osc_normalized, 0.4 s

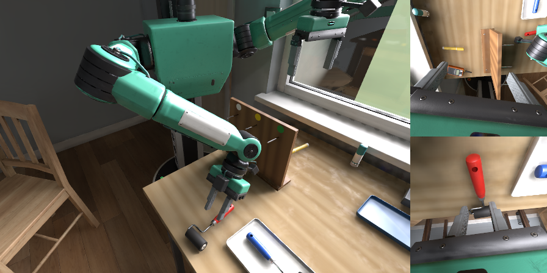R 616 -121 52, 22 -51 -83, 92 39 0, 38. L 529 192 394, 0 0 -100, 0 -100 0, 110. Camera 953 -264 585, -76 27 -59, 36 93 -3

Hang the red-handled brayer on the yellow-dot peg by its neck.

[0.107, -0.133, -0.157, 0.000, 0.002, 0.005, 0.53, 0.000, 0.000, 0.000, 0.000, 0.000, 0.000, -1.00]
